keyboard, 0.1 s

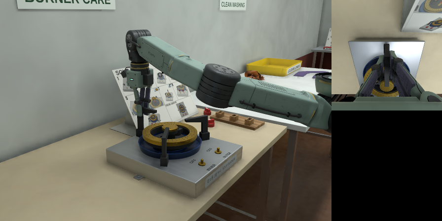R -89 327 1011, 0 100 0, 62 0 79, 11. Base. Camera 479, 0 31 95, 100 1 0

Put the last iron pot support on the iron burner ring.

> f3 x11
